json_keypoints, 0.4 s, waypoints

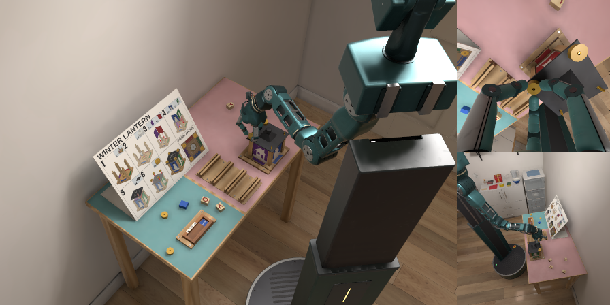R 468 208 142, 1 0 -100, -43 -90 0, 25, tips 0 -21 152, 18 10 152, -18 10 151. Base. Camera -682 431 1469, 62 -7 -78, -10 -99 1
{"arm": {"points": [467.2, 208.1, 262.2, 477.8, 228.5, 142.3, 458.6, 188.0, 142.1], "thumb": [0.0, -20.9, 151.8], "index": [17.8, 10.3, 151.9], "middle": [-17.9, 10.3, 151.3]}, "base": [0.0, 0.0, 0.000]}

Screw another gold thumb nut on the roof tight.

{"arm": {"points": [467.9, 208.0, 264.2, 456.6, 230.9, 144.3, 481.5, 186.7, 144.2], "thumb": [0.0, -23.3, 151.9], "index": [20.5, 11.4, 151.8], "middle": [-20.7, 11.8, 151.9]}}
